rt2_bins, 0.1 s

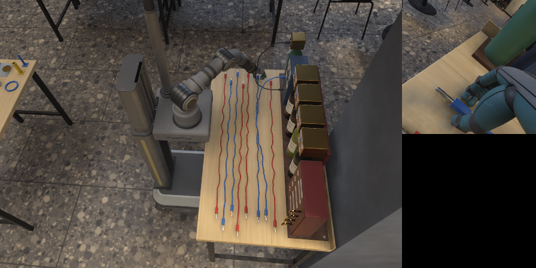R 437 447 14, 0 17 -99, 100 3 0, 24, tips 12 21 105, 17 57 106, 3 57 105. Base. Camera 271 -875 1476, -9 52 -85, 100 8 -5

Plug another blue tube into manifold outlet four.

0 128 128 128 128 128 128 179 128 128 128 128 128 128 128 128 128 128 128 128
